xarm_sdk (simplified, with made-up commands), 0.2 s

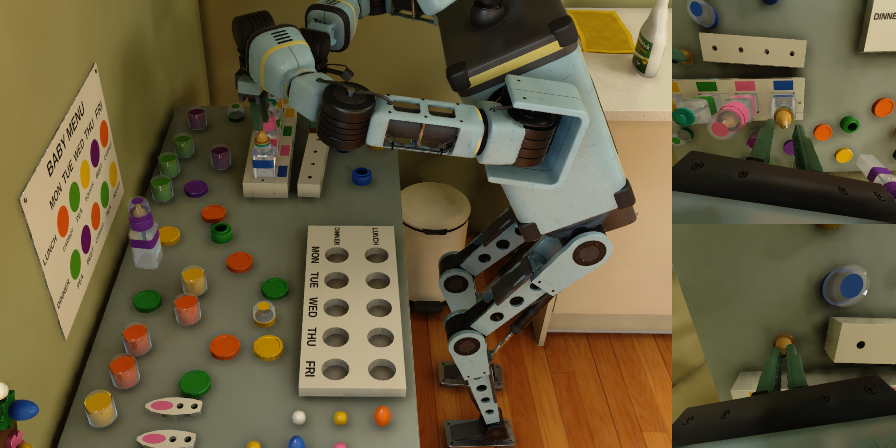R 478 -185 34, 0 -1 -100, -18 98 -1, 9. L 580 41 172, 0 1 -100, 24 97 1, 26. Base. Camera 383 1473 1050, 2 -78 -63, -100 -2 0
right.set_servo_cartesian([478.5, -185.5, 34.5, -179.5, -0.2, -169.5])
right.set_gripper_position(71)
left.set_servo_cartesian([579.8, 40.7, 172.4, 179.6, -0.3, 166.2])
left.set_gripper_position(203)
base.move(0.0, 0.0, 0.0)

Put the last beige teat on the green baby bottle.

right.set_servo_cartesian([478.5, -185.5, 34.6, -179.5, -0.2, -169.5])
right.set_gripper_position(1)
left.set_servo_cartesian([565.8, 39.3, 198.4, 179.6, -0.3, 166.2])
left.set_gripper_position(481)
base.move(0.0, 0.1, 0.0)
